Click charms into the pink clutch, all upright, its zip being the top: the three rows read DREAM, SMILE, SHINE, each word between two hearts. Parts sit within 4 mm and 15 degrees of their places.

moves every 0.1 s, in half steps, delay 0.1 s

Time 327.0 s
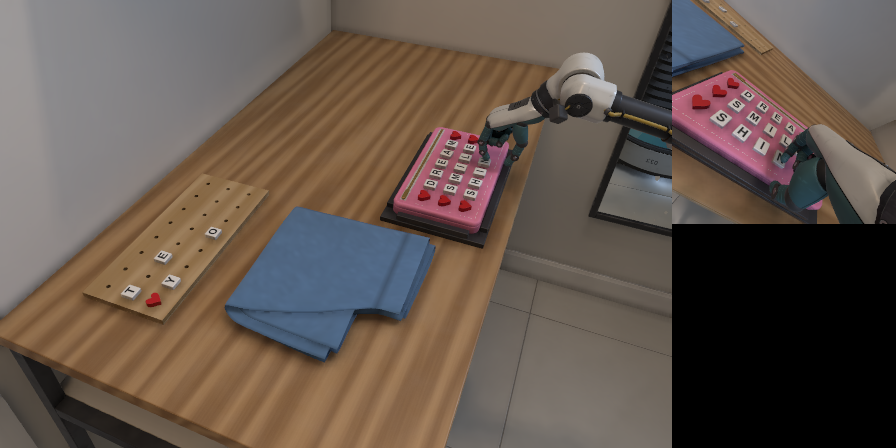C541 R581663489497600502408497540017t515524624i515568624m506543574r490540566l479539559e671628437

R505532496i500502502
Ri500503502
hold
R505532496496500492500i500504502
hold
Ri499505502
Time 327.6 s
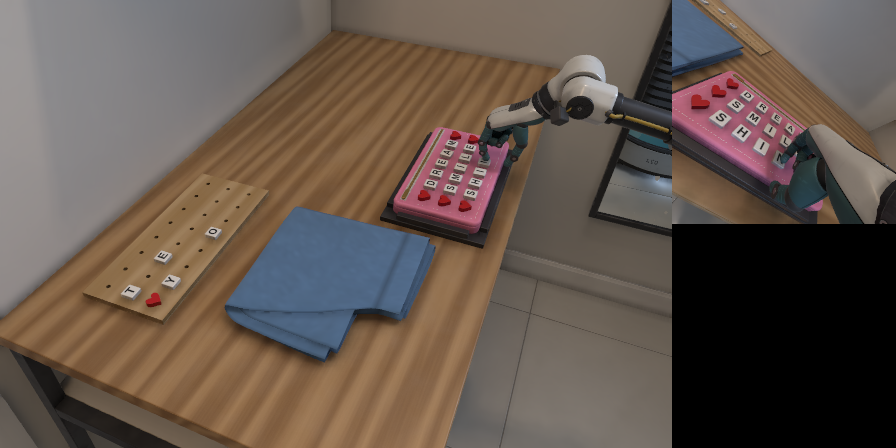C541 R581663490496600502408495540016t515524624i515567625m506543574r490540566l479539559e672628436

R505516496i499506502
R505484496
R495462496498504493500i500506501
R479450495500508497500
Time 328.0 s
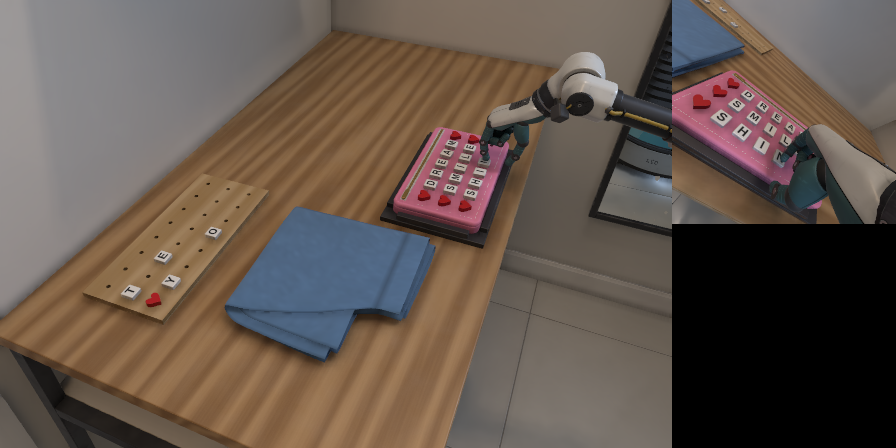C541 R582662490498600501408498540019t515524624i515572627m506543574r490540566l479539559e672627437

R458456489501514498500i500498499m500500501
R439468488501520498500i500497499
R419480488498526499500i500497499
R407490489500532500500
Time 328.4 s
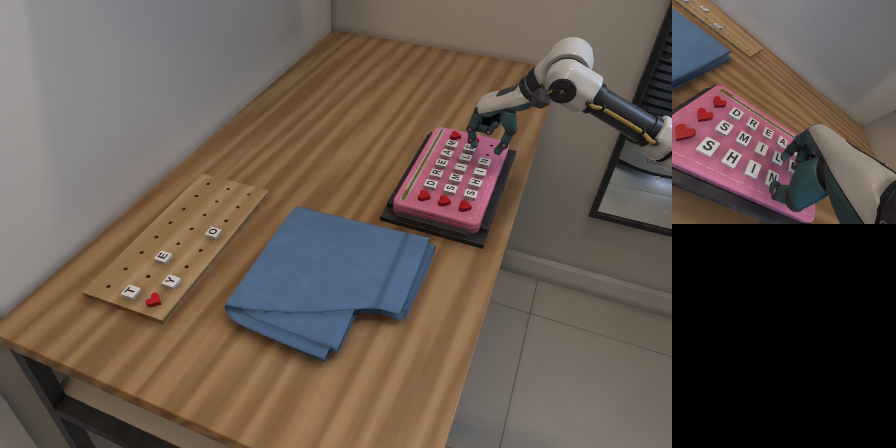C541 R570655489499600501414499552018t515524624i515571625m506543574r490540566l479539559e651636431

R404496489501532498500
R411498489501530498500
R427496491501526498500
R444496491503520500500
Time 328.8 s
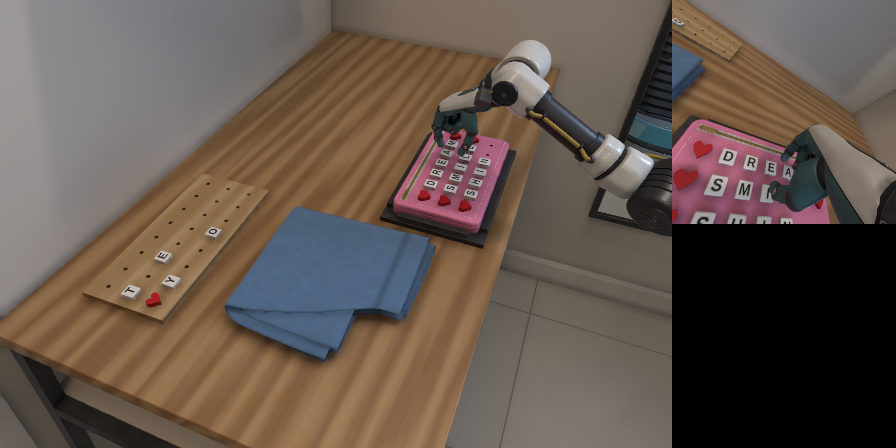C541 R552655487499600500427500568018t515524624i515570625m506543574r490540566l479539559e625635420

R466498495503512500500
R485498497502506501500
hold
hold
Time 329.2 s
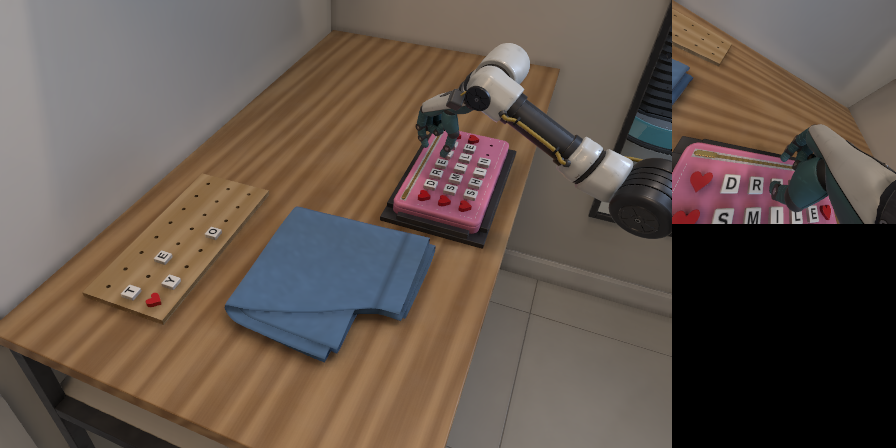C541 R548655487500600500431499572018t515524624i515570625m506543574r490540566l479539559e620633417

hold
B503500503
B509499509
B517499515
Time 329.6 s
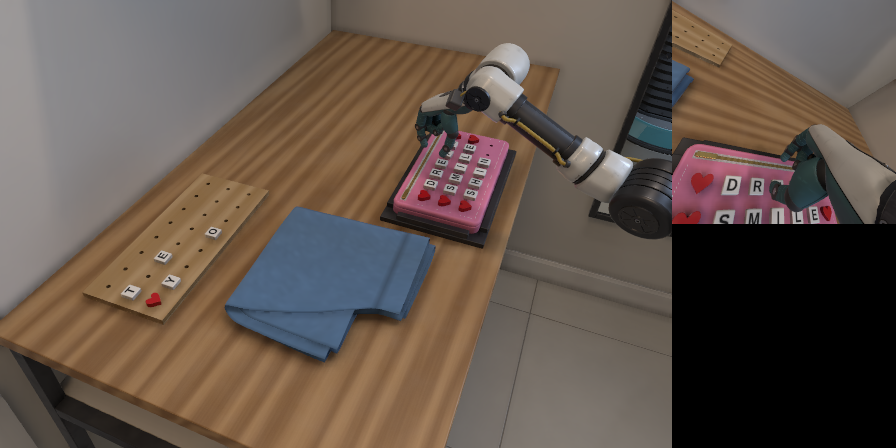C541 R546655486499600501430499571018t515524624i515570625m506543574r490540566l479539559e619633417

B524499521
B530499526
B534499531
B539499536
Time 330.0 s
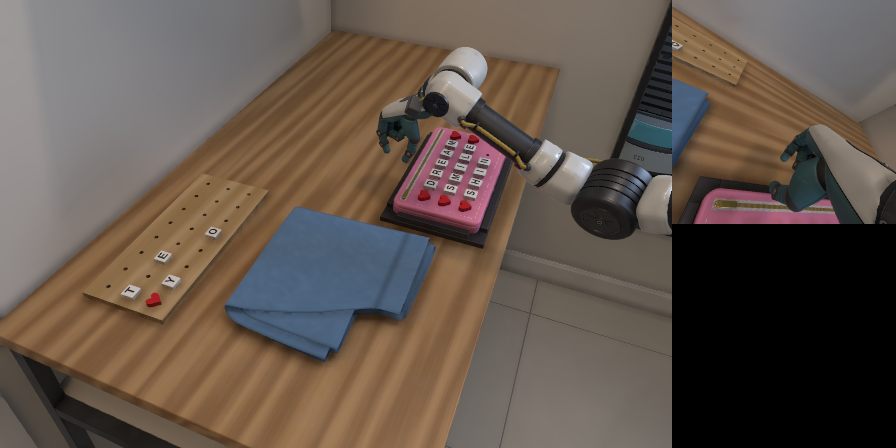C541 R520655479499600501425499566018t515524624i515570625m506543574r490540566l479539559e598633415

B542499539
B544499541
B546499542
B546498542
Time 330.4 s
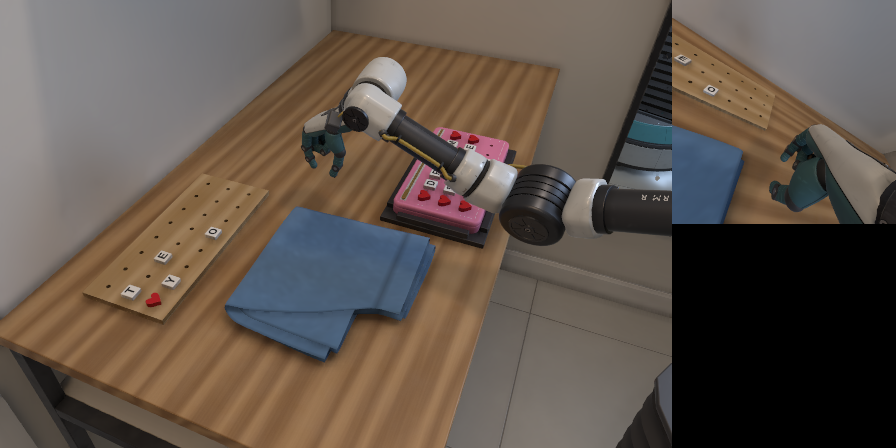C541 R487655467499600501418499557018t515524624i515570625m506543574r490540566l479539559e575633412

B546498542
B544499541
B542499538
B537499534
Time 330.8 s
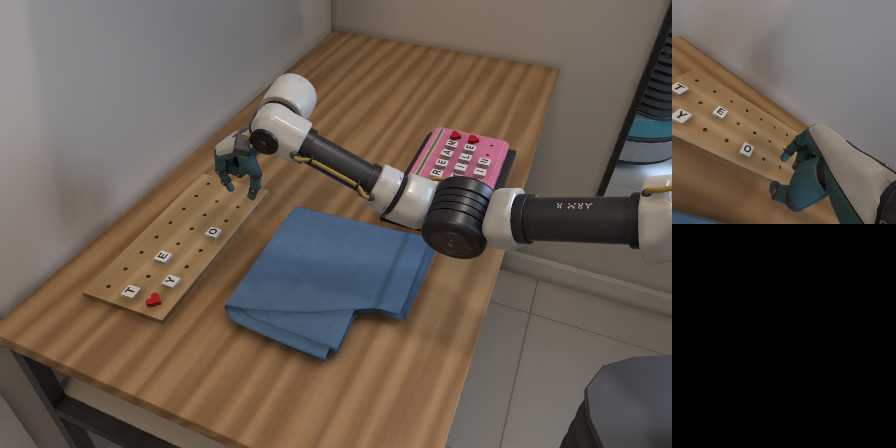C541 R451655448499600500412499547018t515524624i515570625m506543574r490540566l479539559e545633405

B533499530
B527499525
B521499520
B514499514
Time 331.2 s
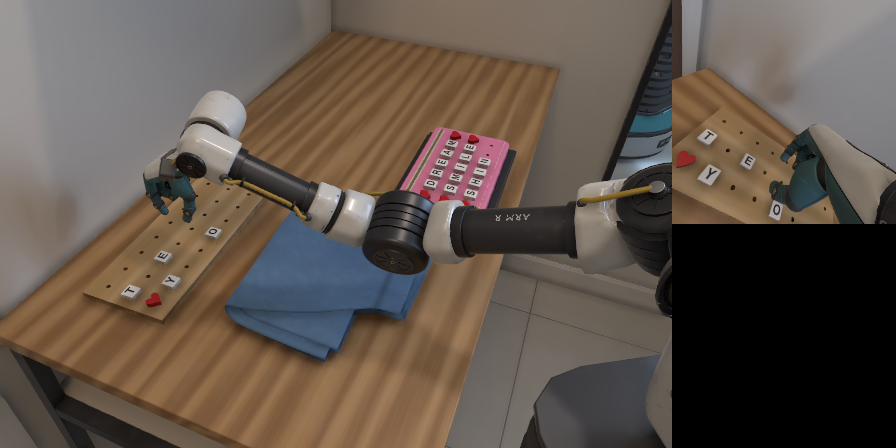C541 R425655431499600501408499539018t515524624i515570625m506543574r490540566l479539559e520633396

B508500507
hold
hold
hold
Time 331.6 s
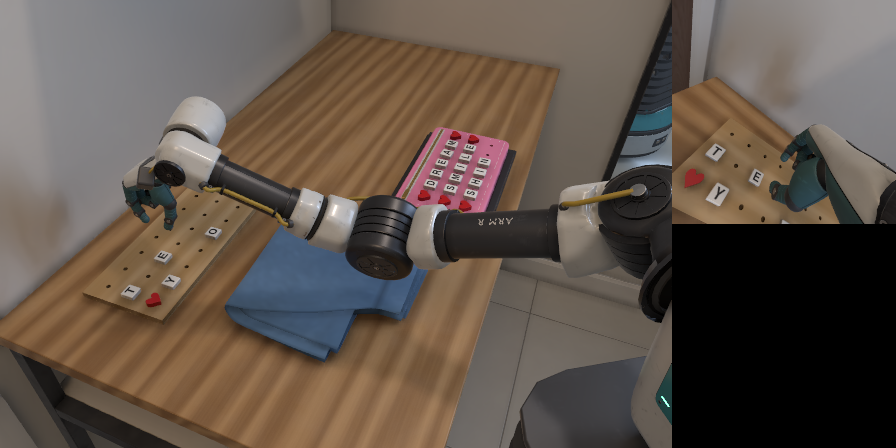C541 R422655429499600500407499537018t515524624i515570625m506543574r490540566l479539559e517633394

hold
hold
hold
hold
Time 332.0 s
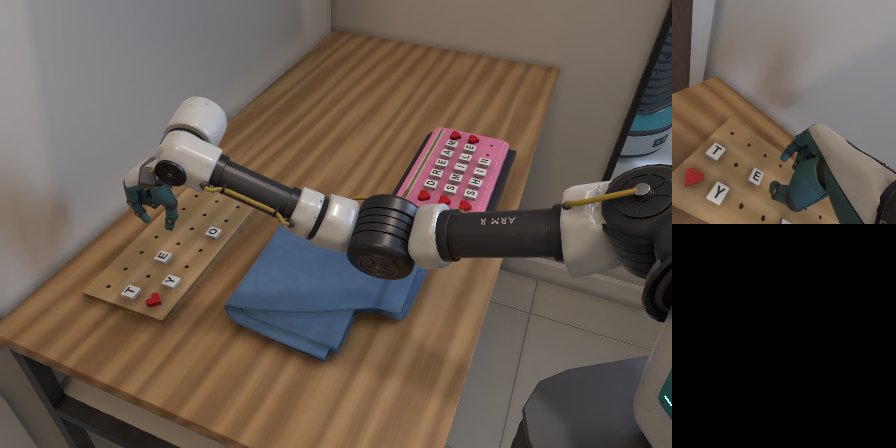C541 R422655429499600500407499537018t515524624i515570625m506543574r490540566l479539559e517633394

hold
hold
R501516496
R499534492
R498548489
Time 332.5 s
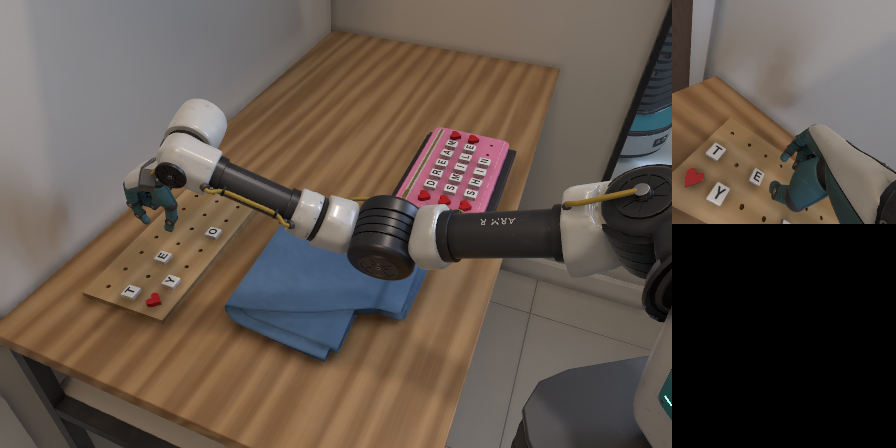C541 R422657428499600500407499537018t515524624i515570625m506543574r490540566l479539559e517633394

R499548492
R500548493
R502544494
R501538496
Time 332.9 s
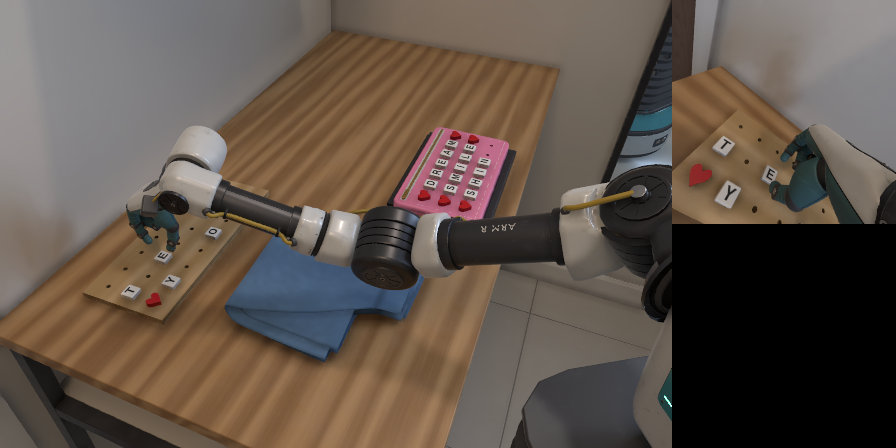C541 R421668427499600500407499537018t515524624i515570625m506543574r490540566l479539559e519638392

R502528497
R502516497
R504506498
hold
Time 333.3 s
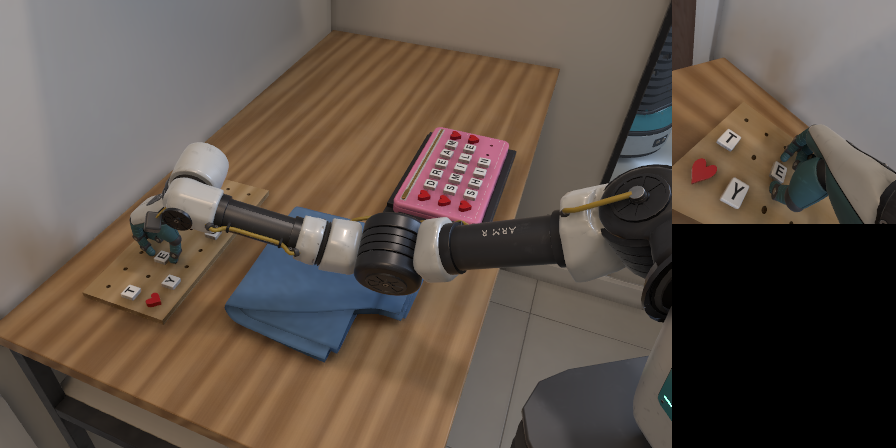C541 R421673427499600500407499537018t515524624i515570625m506543574r490540566l479539559e519639392

Rt500502500i500497500m500500499
Rt500506499i500493499m500500497r500501498l500500498
Rt501508499i501492499r500500497
Rm500500497l501500497
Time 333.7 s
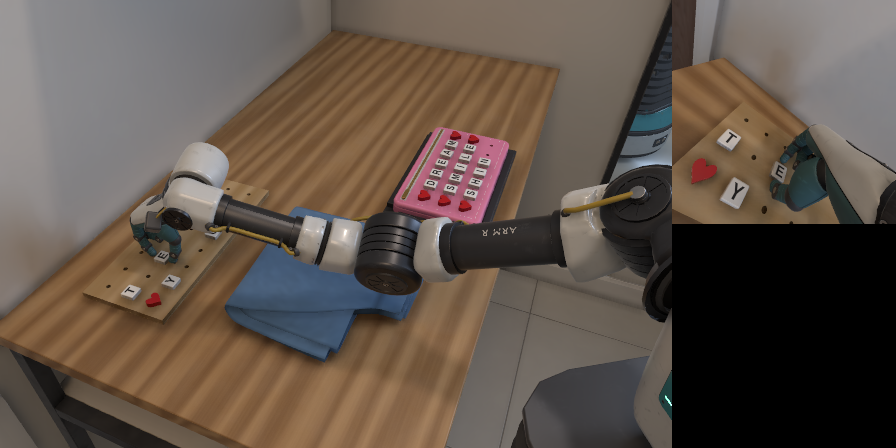C541 R421673427499600500407499537013t515526624i515566625m506543572r490541565l479539558e519639392

Rt500506499i500495499m500500497r500500497
Ri500495499m500500497r500500497l501501498
Rt500506499i500494499m500500497l500500498
Rt500507499m500500497r500500497l500500498
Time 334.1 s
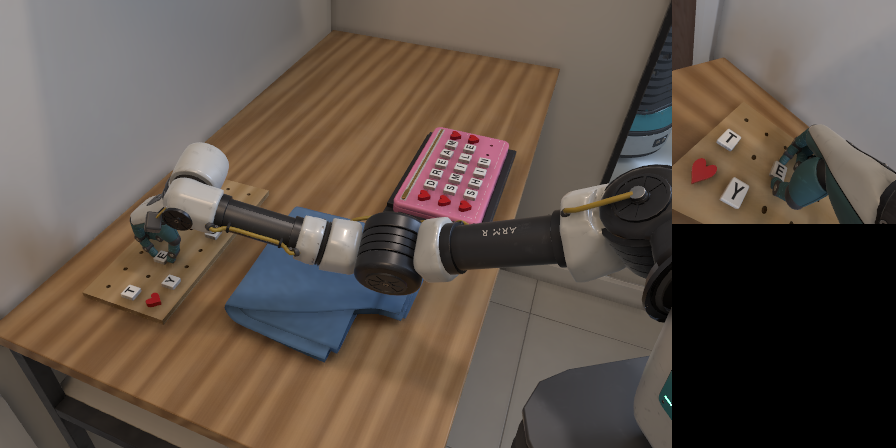C541 R421673427499600500407499537010t515529624i515564625m507543568r491540561l479540555e519639392

Rm500500497l500500498
Rt500508498i501493498m500500497r500501497l500501498
Rm500500497l500501498
R503496500
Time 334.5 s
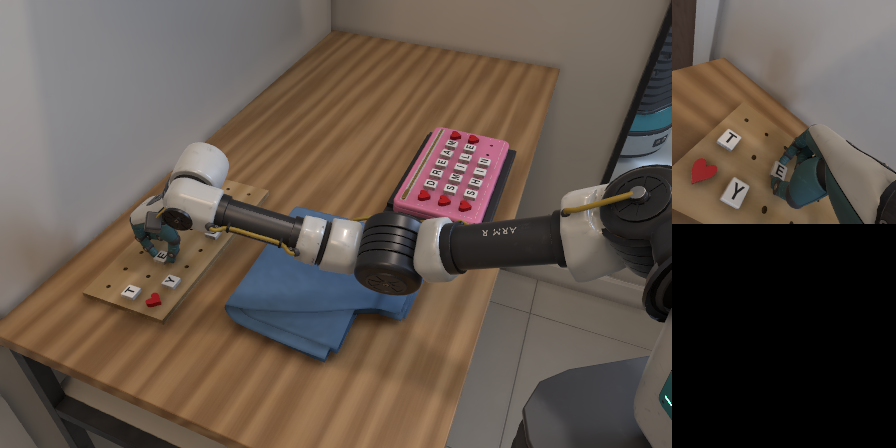C541 R421673427499600500407499537009t515529624i515564625m507543564r491541558l479541552e519639392

R501490498m500501499r499501499l500501499
R503484500
R504470498
R504458498m500501499r500501499
R509446504500498500500
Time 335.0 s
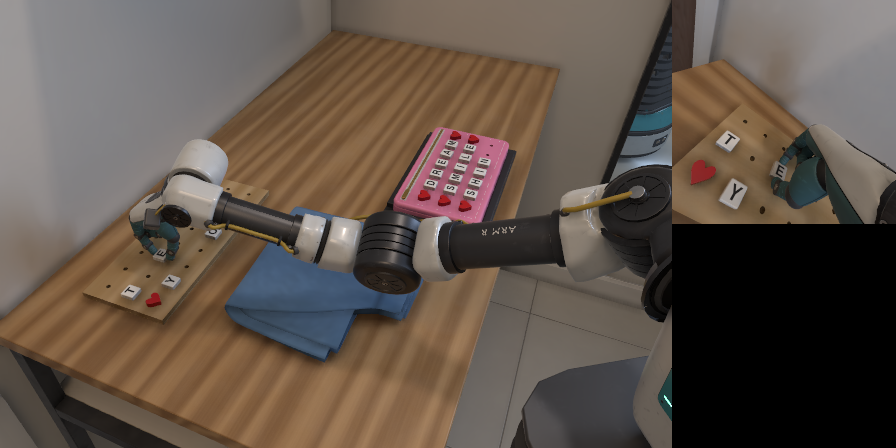C541 R421670427499600500407499537010t515529624i515564625m507544563r490542557l478542551e519638392

R518440516500492500500
R532444534500486500500
R546450546500478500500
R558460560500472500500
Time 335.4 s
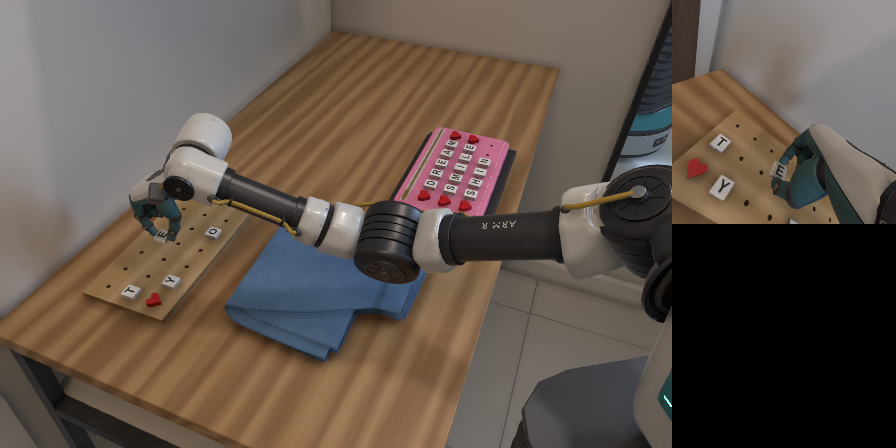C541 R424661430499600500406499533010t515529624i515564625m507545562r490542556l478542551e520636396

R565468567500468500500
R566478568500468500500
R564486565500470500500
R554492552499474502500
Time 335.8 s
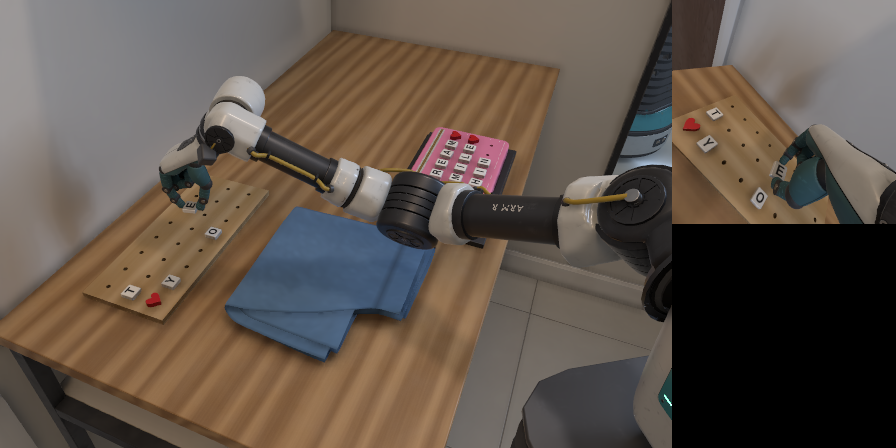C541 R436655443499600501401499513010t515529624i515564625m507545562r490542556l478542551e530634413

R542496541499480502500
R527496525500488500500
R515496511498494499500
hold
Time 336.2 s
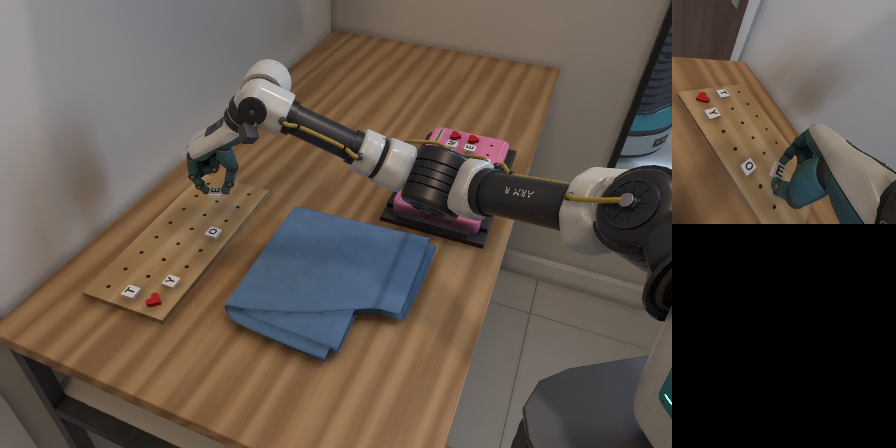C541 R444655452499600500400499499010t515529624i515564625m507545562r490542556l478542551e539630423

R504496498500500500500
hold
hold
hold
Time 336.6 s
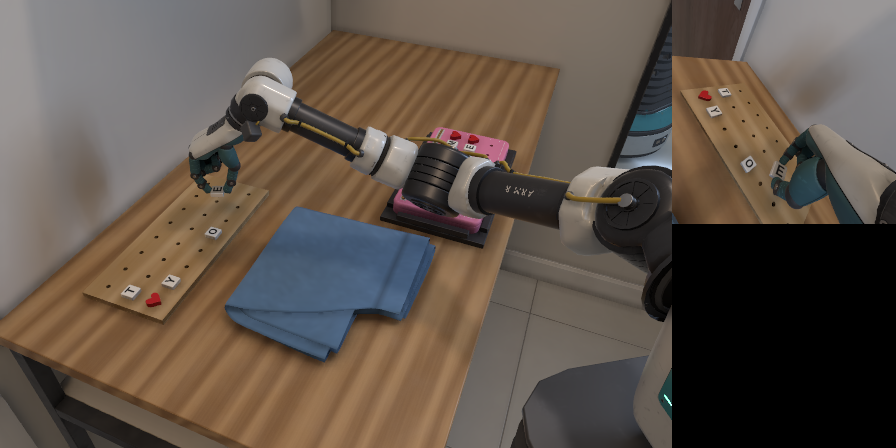C541 R444655452499600500400499498010t515529624i515564625m507545562r490542556l478542551e539630423

B493500494
B482501484
B469503472
B458504461
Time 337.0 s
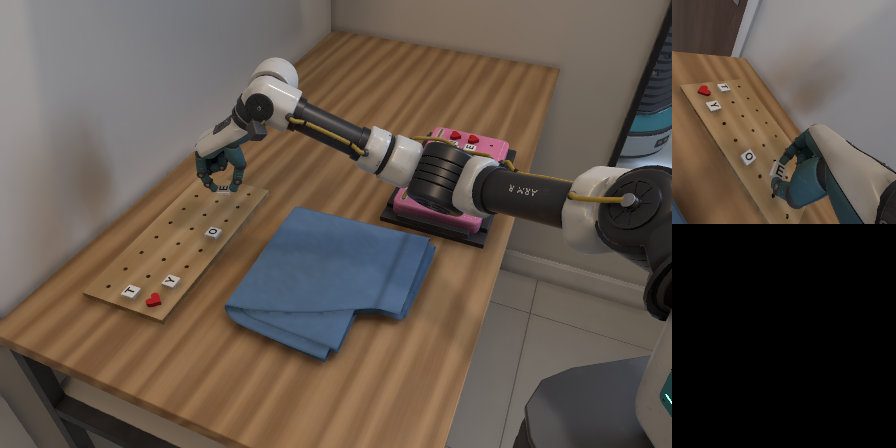C541 R449656455500600500400500500010t515529624i515564625m507545562r490542556l478542551e545630425

B448505453
B441506447
B437507443
B436507440
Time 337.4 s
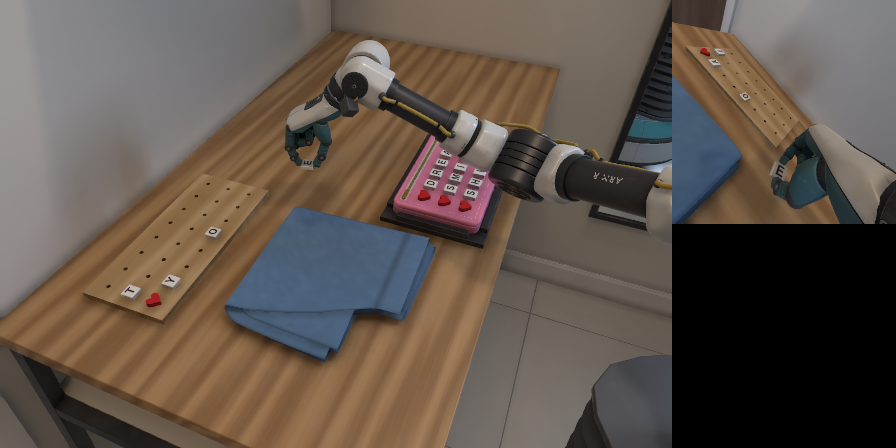C541 R491655476499600500401499514010t515529624i515564625m507545562r490542556l478542551e581629433

B438507442
B441506446
B448505452
B457504460
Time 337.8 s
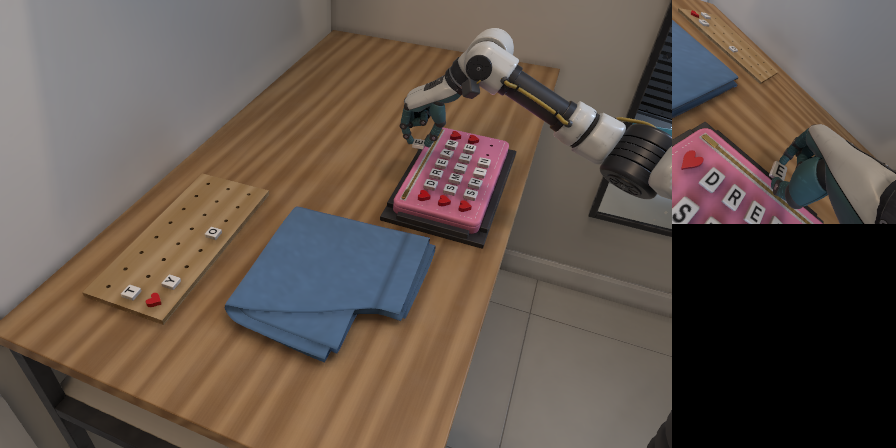C541 R547655494499600500405499530010t515529624i515564625m507545562r490542556l478542551e627630436

B468503470
B480502481
hold
hold
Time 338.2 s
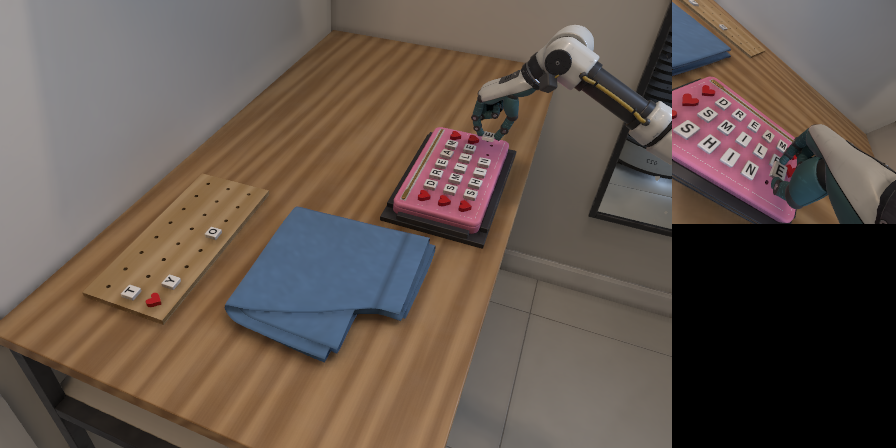C541 R579654499498600501408498539010t515529624i515564625m507545562r490542556l478542551e653630434

hold
hold
hold
hold
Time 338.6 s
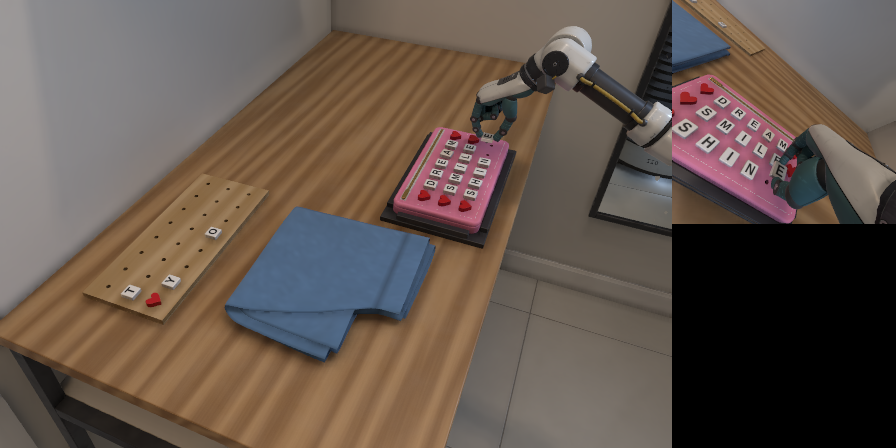C541 R577655500499600500408499539010t515529624i515564625m507545562r490542556l478542551e653630434

hold
hold
R501500498
R506520499498502499500
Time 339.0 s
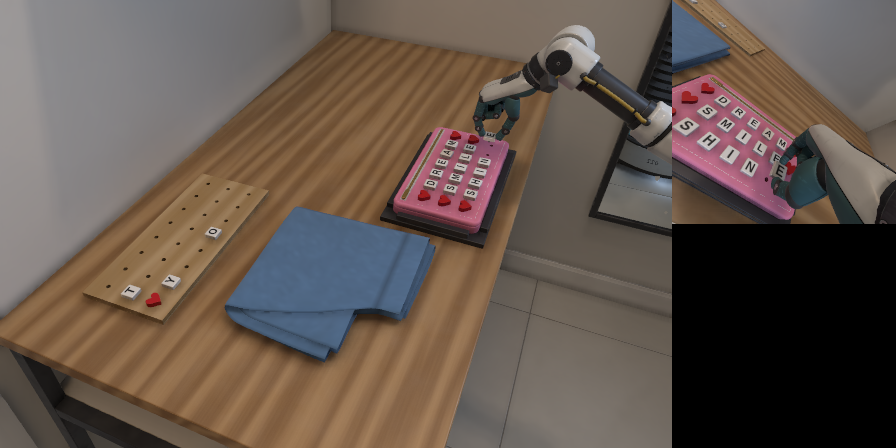C541 R578655500499600500408499539010t515529624i515564625m507545562r490542556l478542551e653630434

R509540502497504498500
R509540502
R504522501
R502506497
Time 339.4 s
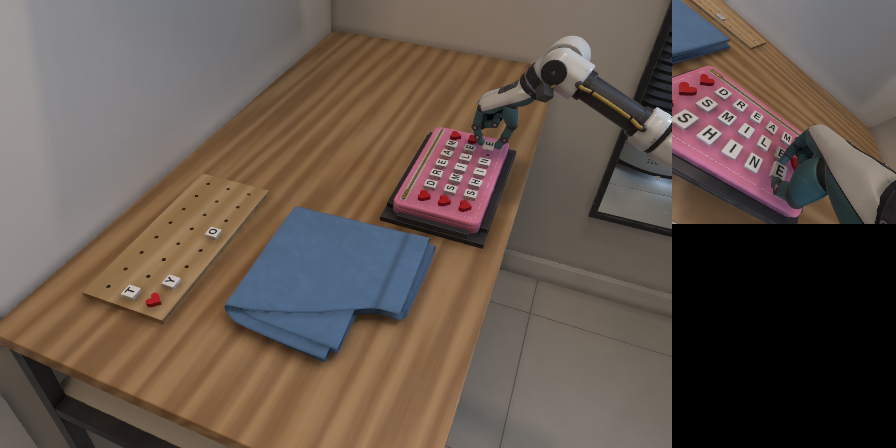C541 R579662501500600499409501541010t515529624i515564625m507545562r490542556l478542551e653631434

hold
R502498497
hold
R502496497
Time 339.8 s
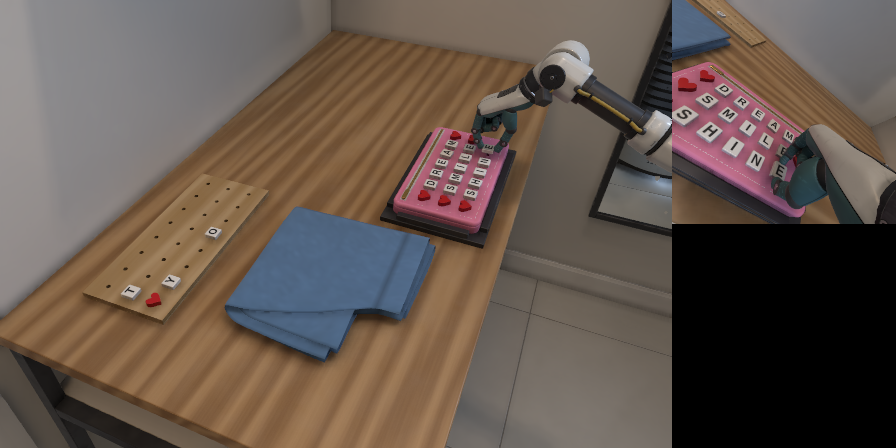C541 R579663501500600499409501541010t515529624i515564625m507545562r490542556l478542551e653632434

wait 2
R502498497
R504500498
R502504497
R502504497
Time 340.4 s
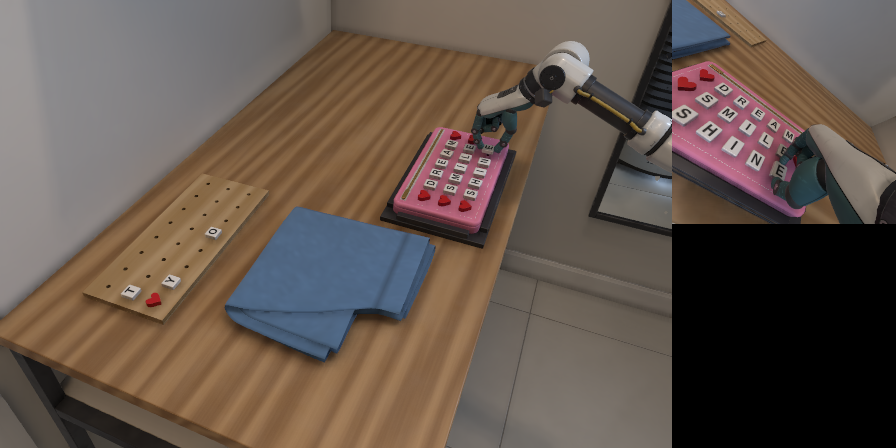C541 R579663501500600499409501541010t515529624i515564625m507545562r490542556l478542551e653632434

R502504497
R502504497
hold
hold
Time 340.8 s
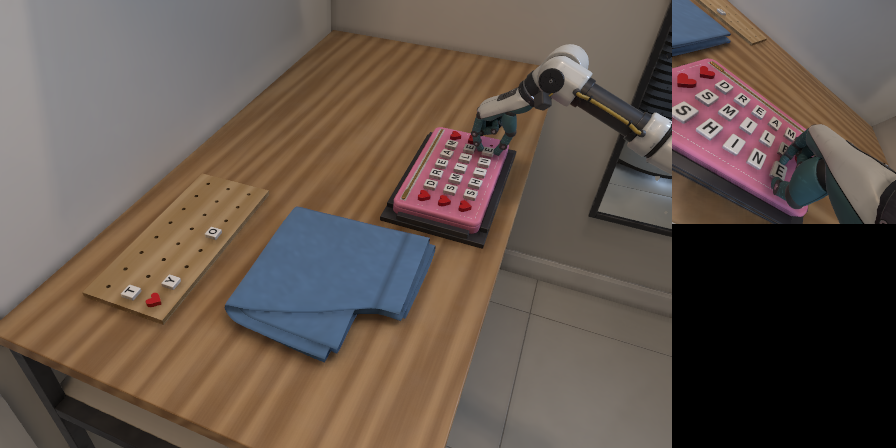C541 R579665501500600499409501541010t515529624i515564625m507545562r490542556l478542551e654632433

hold
Rt501506499i501495499
Rt500502500i500498500
Rt500499500i500501500
Rt500497500i500503500
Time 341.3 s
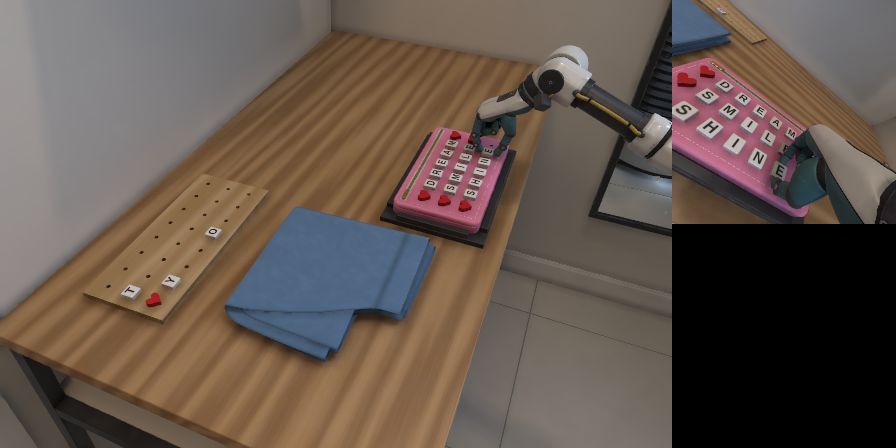C541 R579665501500600499409501541011t515529624i515565625m507545562r490542556l478542551e654632433

Rt500497500
Ri500502500
Rt500498500i500502500m500499503r500499502l500499501
Rt500499500
R502494497i500502500l500500502
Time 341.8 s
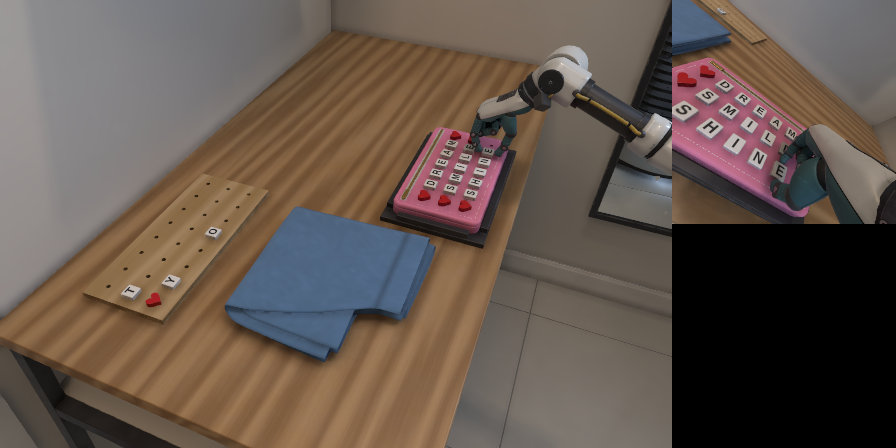C541 R579665501500600499409501541015t515525624i515567625m507544564r490542557l478541552e654632433

R502482497m500500501r500500501l500500502
R504472498
R518470493502500501500i499502500m500500501r500500501
R531480488503500502500t500499500m500500504r500500502l501499503
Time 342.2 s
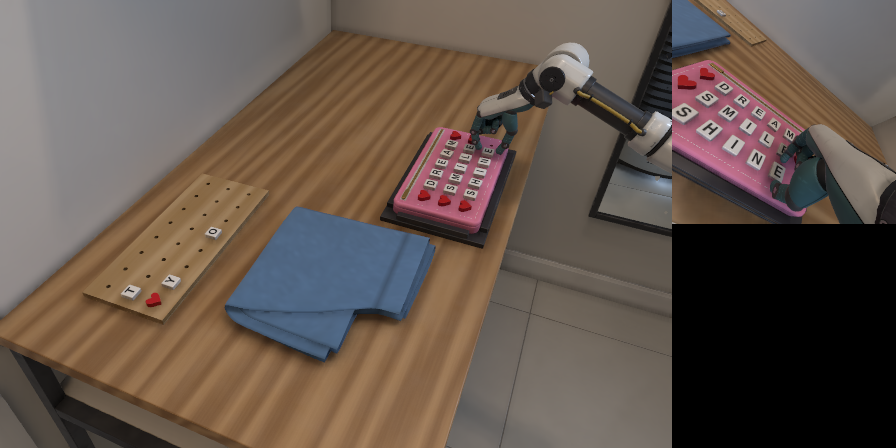C541 R579663501500600499409501541016t515525624i515568625m507544566r490541559l478541554e654632434

R535492486i500501500m500500506l501498503
R529500487m500500506r500500502l501499504
R515502489m500499504r500500502l501499503
Rm499500502r500500502l500500502
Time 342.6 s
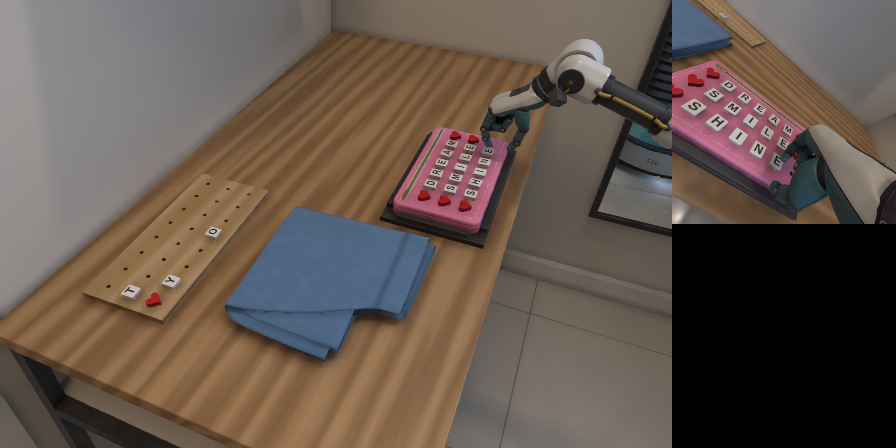C541 R585661499499600501409499541017t515524624i515570625m507544571r490541561l479539557e666628437

Rm499500502r500500502
Rr500500502l500500501
Rm500500501r500500502
R504504498
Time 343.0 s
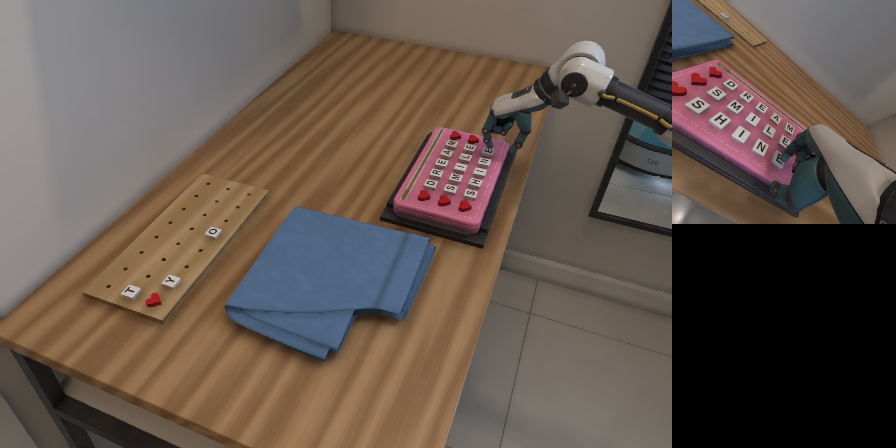C541 R585662498499600500409499541017t515524624i515570625m506543574r490541564l479539559e667628437

R504518498r500499501
R502528497r500499501
R504532495i500500501
R505536496
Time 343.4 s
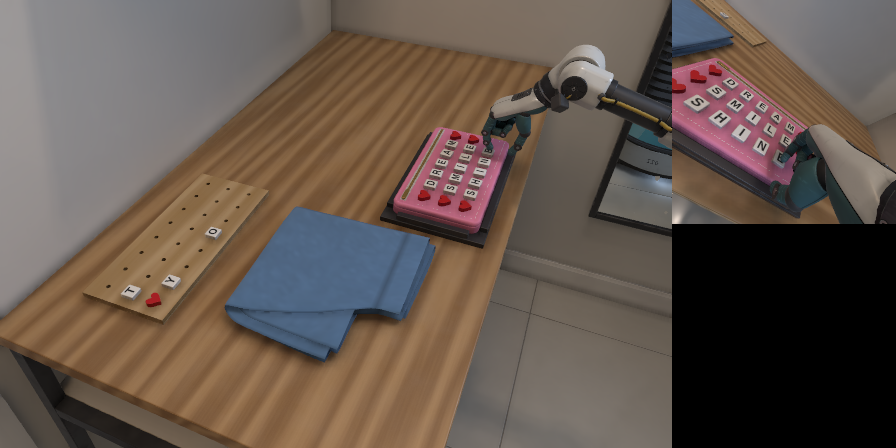C541 R585663499498600501409497541017t515524624i515569624m506543574r490540565l479539560e668629437

Ri500502502
R505534496
hold
Ri499503502
R505528496i499504502
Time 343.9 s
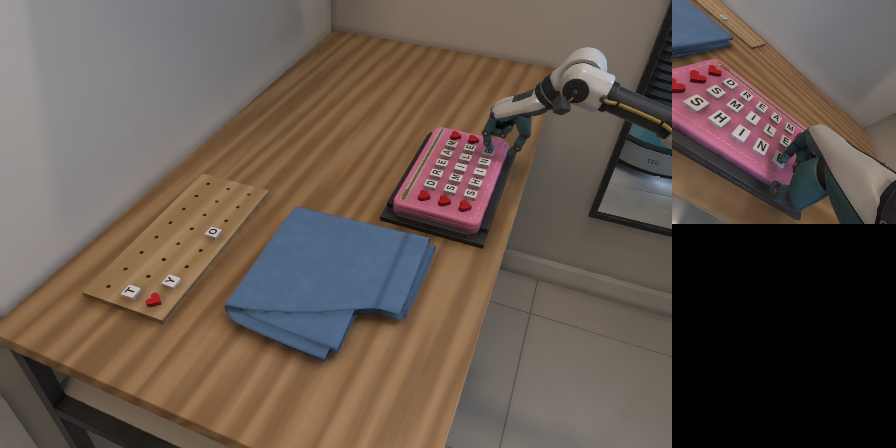C541 R585664499496600502409495541016t515524624i515568625m506543574r490540566l479539560e668629436

R505500496i499505502
R504470495
R496456495498506496500i499504501
R490450490500514497500i500500499
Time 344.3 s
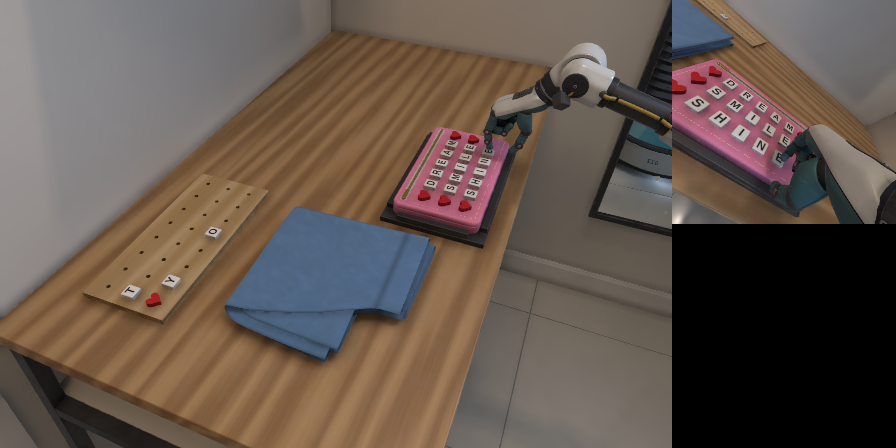C541 R585661499498600500409498541018t515524624i515572627m506543574r490540566l479539560e668628437

R483462483501522498500i500498499
R477472481500530500500
R471486482500536500500
R467492484500540500500
